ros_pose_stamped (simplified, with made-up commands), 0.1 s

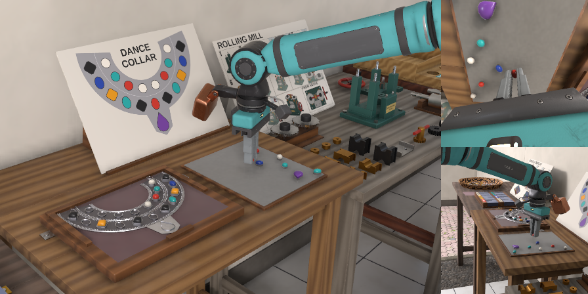R 726 31 864, 0 0 -100, -2 100 0, 11. Camera 255 1126 1450, 40 -81 -43, -89 -45 1
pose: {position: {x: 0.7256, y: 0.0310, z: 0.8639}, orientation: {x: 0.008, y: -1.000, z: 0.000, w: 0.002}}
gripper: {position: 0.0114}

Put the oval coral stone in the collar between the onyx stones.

pose: {position: {x: 0.7287, y: 0.0414, z: 0.8727}, orientation: {x: -0.001, y: -1.000, z: 0.000, w: 0.003}}
gripper: {position: 0.0000}
